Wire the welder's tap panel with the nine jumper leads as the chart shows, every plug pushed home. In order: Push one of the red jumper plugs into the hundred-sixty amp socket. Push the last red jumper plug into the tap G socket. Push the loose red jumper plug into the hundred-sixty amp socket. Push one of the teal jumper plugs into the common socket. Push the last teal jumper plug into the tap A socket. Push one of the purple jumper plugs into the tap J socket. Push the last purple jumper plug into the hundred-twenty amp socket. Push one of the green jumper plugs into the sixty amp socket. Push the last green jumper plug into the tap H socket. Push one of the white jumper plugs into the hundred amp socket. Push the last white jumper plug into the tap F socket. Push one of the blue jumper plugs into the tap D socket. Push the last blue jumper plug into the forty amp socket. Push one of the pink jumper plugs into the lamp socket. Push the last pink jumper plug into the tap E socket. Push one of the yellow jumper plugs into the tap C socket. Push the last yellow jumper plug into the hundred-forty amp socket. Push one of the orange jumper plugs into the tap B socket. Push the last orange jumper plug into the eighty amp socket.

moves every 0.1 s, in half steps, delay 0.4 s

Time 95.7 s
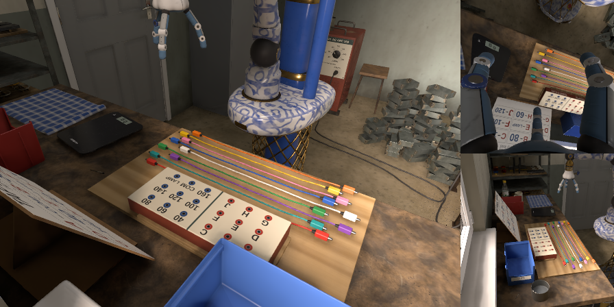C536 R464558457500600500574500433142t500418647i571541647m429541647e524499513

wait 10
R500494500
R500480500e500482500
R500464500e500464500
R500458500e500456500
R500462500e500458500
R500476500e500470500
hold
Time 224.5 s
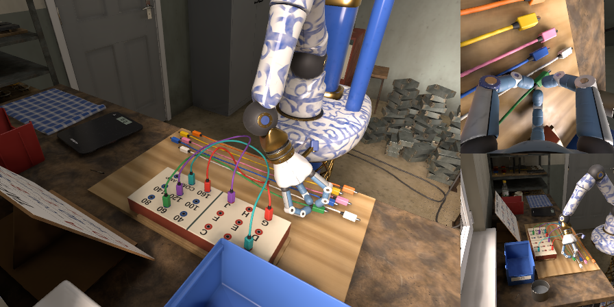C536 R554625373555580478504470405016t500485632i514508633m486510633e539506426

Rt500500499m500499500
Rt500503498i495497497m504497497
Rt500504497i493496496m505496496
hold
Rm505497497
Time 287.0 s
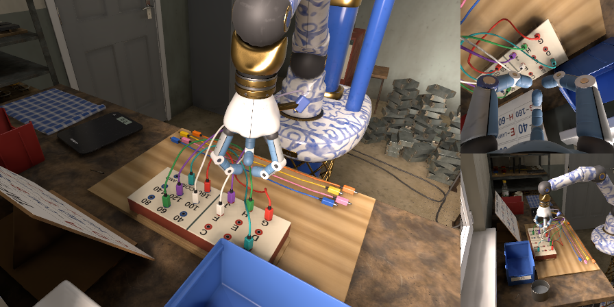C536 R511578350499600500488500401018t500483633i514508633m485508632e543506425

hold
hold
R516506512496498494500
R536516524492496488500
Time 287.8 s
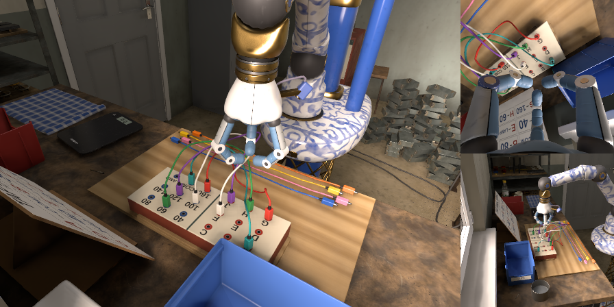C536 R513576351503600498489498401018t500483633i514508633m485508632e543503428

R594550564480490468500
R592556562480492468500
R586564558482492468500
R580572552484492470500
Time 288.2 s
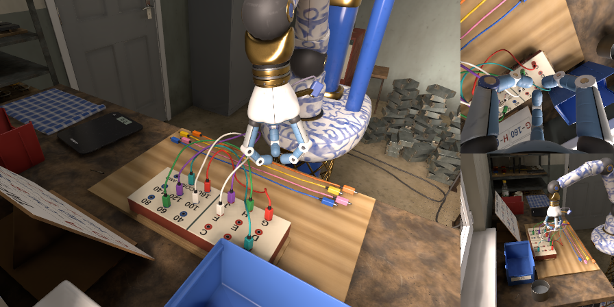C536 R530584362521597487493488401018t500483633i514508633m485508632e546494443

R560576540486494478500
R540574530490496484500
R522562516
R508544506498498496500
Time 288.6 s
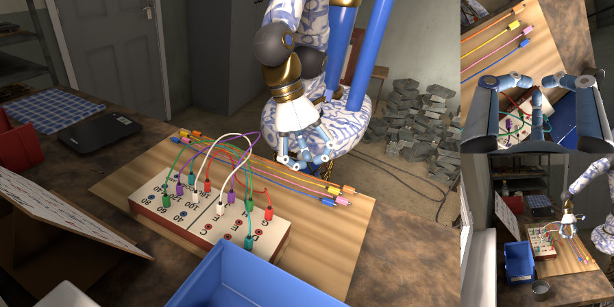C536 R552599376546585475495474404018t500483633i514508633m485508632e546492449

R502526502
R500512502
hold
hold
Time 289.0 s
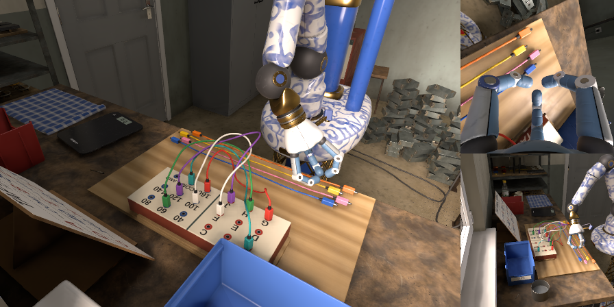C536 R558611380553580472495470405018t500483633i514508633m485508632e540496444

hold
R508522496
R514544494
R512546494
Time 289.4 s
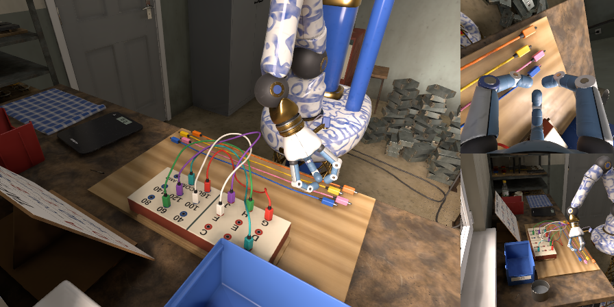C536 R558613380553580472495470405018t500483633i514508633m485508632e539497443

R508536496e488520472
R506526498
R502518498
R500512500
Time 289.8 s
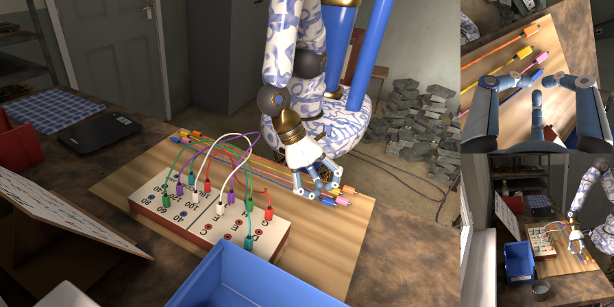C536 R560621379553580472495470405018t500483633i514508633m485508632e535500438

R498508500
R498508500
hold
Rm500499501
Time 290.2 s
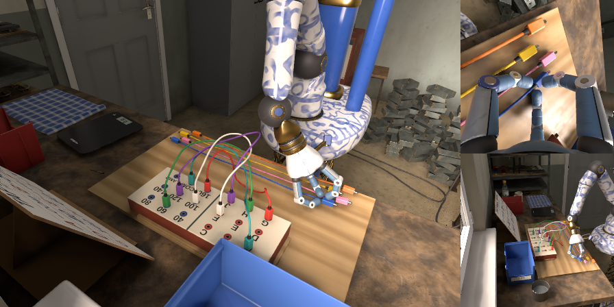C536 R561625379553580472495470405017t500484632i514508633m485508632e533503434

Rt500498502m500498501
Rt500501502i498499500m501498501
Rt500504501i496497500m504497500
Rm504496500
Rt500505500i496497500m504496499
Rt500505500i499500500m504496500
Rt500501499i497499498m502497498
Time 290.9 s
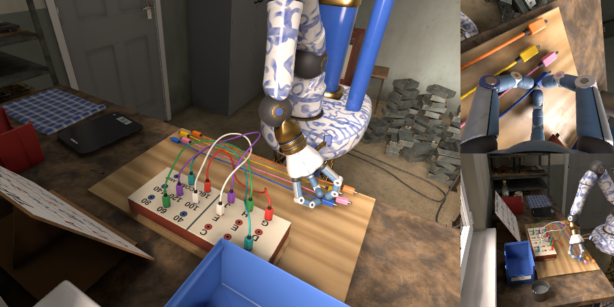C536 R561625379553580472495470405016t500485632i514508633m486510633e534503435

Rt500504497i493497496m506495496
Ri493496496
hold
hold
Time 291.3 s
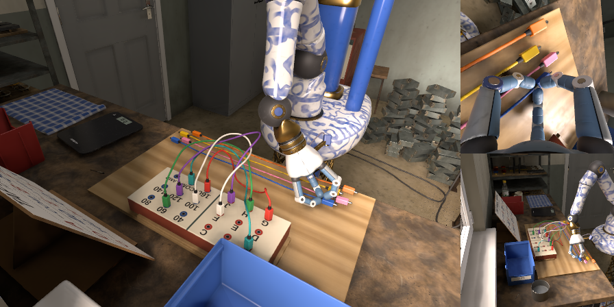C536 R561625379553580472495470405010t500488634i513507633m489508634e533503435

R502506498
hold
Ri495498499
hold
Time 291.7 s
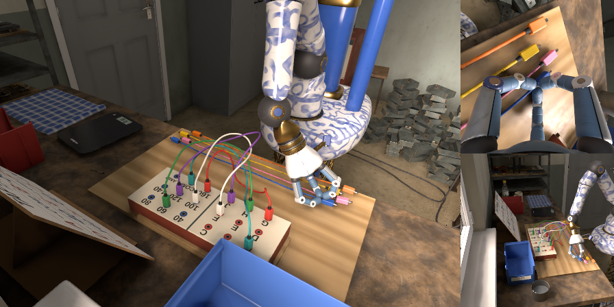C536 R561625379553580472495470405007t500489632i510505631m490506632e533503435

R502502498
R502498498
R502490498
R502482498
R500478500t500504498i496498498m506497496
R500476502
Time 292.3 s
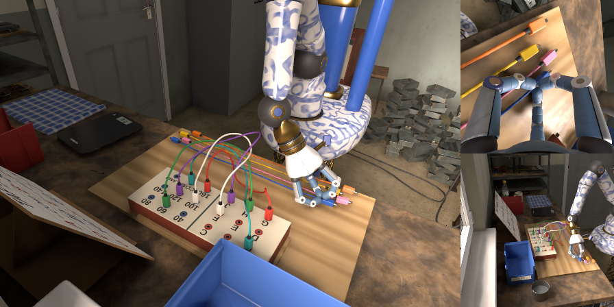C536 R561625379553580472495470405006t500489632i509505631m490505633e534503435

R500484500i498499499
R500494500t500504498i498499499m506496496
Rt500505497i497498498m507495495
hold
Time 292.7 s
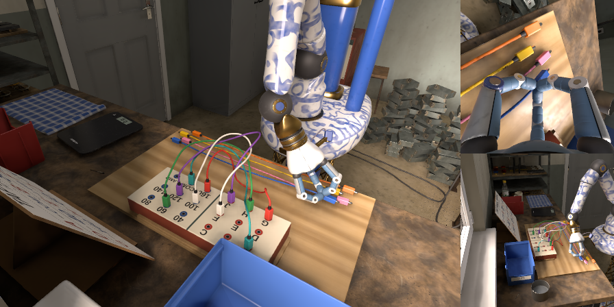C536 R561620379553580472495470405002t500490632i506503630m492506632e536500437

R500498500i496498498
R500492500
R500480500
R498464498502500502500
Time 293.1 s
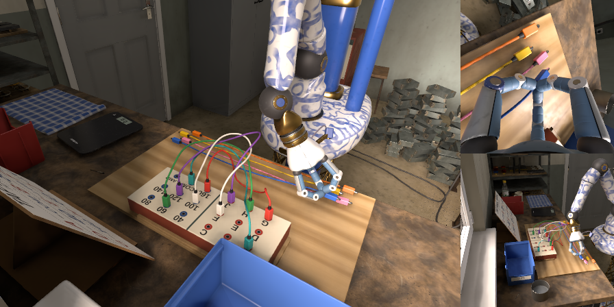C536 R561620379553580472495470405002t500490632i506503630m492506632e537500438

R492448494502500504500
R478432486506504510500
R464420476512506516500t500506496i496498497m508494494
R450416466516506522500t500507496i495497496m509494493
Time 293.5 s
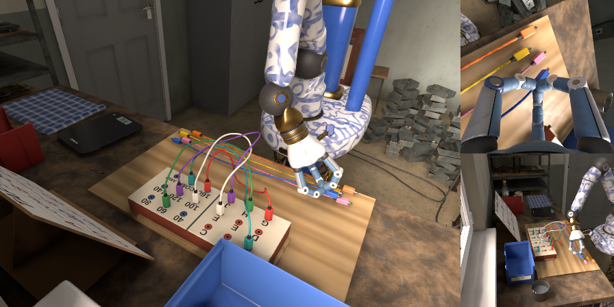C536 R561615379553580472495470405001t500490632i505503630m492506632e539497441

R436420456516508526500t500508495i494497495m510493492
R422436448518510526500
R414456444518508526500
R406476438518508526500
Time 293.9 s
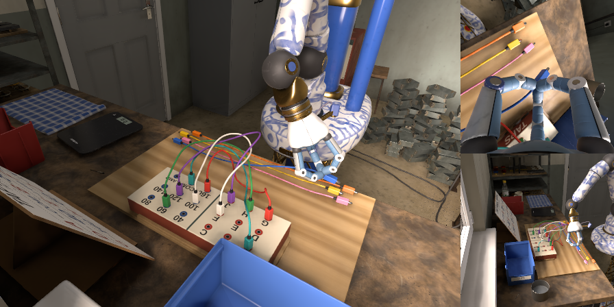C536 R551597373540589478495478403001t500491632i505503630m492506633e548492448

R404492436516508528500
R408512438518508530500
R416530444522508534500
R442552460522504536500
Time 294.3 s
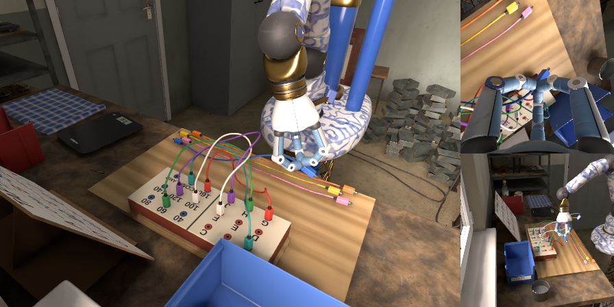C536 R534588362523596487492488401001t500491632i505503630m492506633e547495440

R472564476520502534500
R490558490516500526500
R498546496512500518500
R500528500508500512500t500506496i495497497m509493494
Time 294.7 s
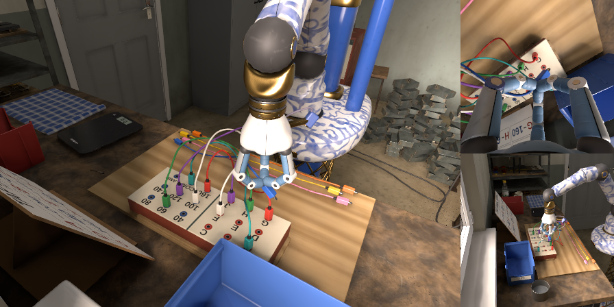C536 R517595351500600502488502401001t500491632i505503630m492506633e545507423

R502512500t500505497i496498498m507494495
R502504500
Rm507494494
hold
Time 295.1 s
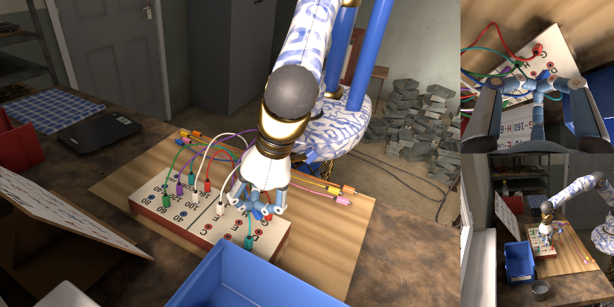C536 R515604350485598512487510401001t500491632i505503630m492506633e548513415

hold
hold
R498510500498500498500
R496518500496500496500
R494518498496500496500
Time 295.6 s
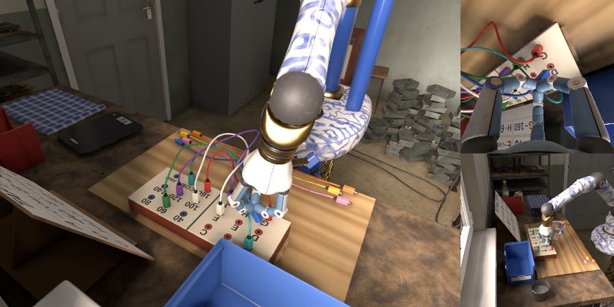C536 R515605350485598512487510401001t500491633i505503630m492506633e549513415

R494516498
R492514496
R494510496
R500504496498500498500
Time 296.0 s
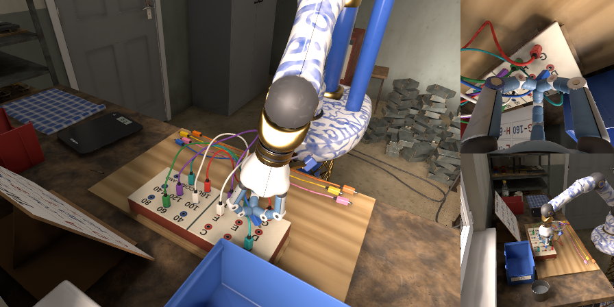C536 R514608350487599510487508401001t500491633i505503630m492506633e548514415

R508498496496500494500t500506496i495497497m508494494
R512496494494500492500t500507496i494497496m509493493
R514498490492500492500t500508495i493496495m510493492
R516500490492500490500
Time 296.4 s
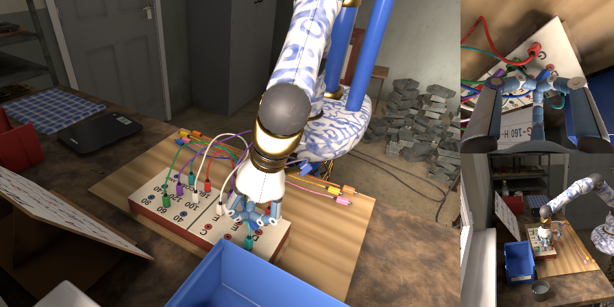C536 R514609349488599508487507401001t500491633i505503630m492506633e546515414

R518500490494498490500
R518502490494498490500
R516504490494500492500
R510508494496500494500
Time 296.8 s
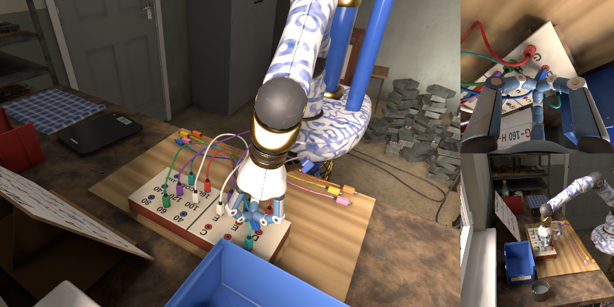C536 R516608347495600503488503401001t500491633i505503631m492506633e545514416

R506514496
R504518498
R502520498500500498500
R502524498
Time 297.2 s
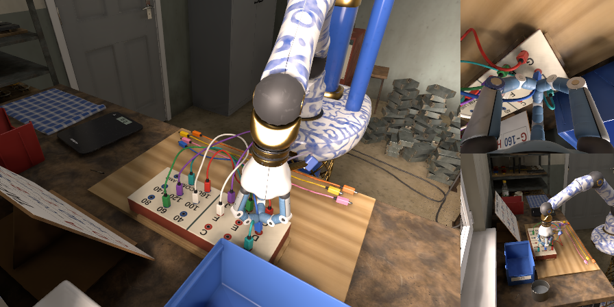C536 R519608346499600500488500401001t500491633i505503631m492506633e544513417

R502522498
R502522500
R500524498
hold
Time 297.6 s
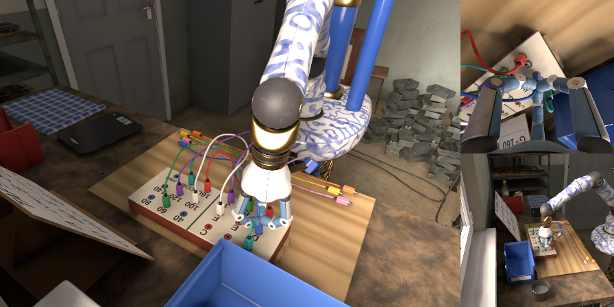C536 R519610346500600500488499401001t500491632i505503631m491506633e544514416

hold
hold
R500518500
R500516500
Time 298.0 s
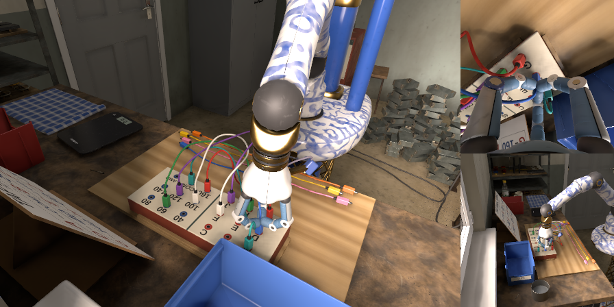C536 R519610346500600499488499401003t500490632i506503630m491506632e544514416

R500508500t500505497i496498498m507495495
R500500500t500499499i503502501m500499498
R500498500t500494500i508505502m495502500
R500496500t500493500i509506502m494502500
R500492500t500494501i507504502m493503501
R500486500t500498500i503502501
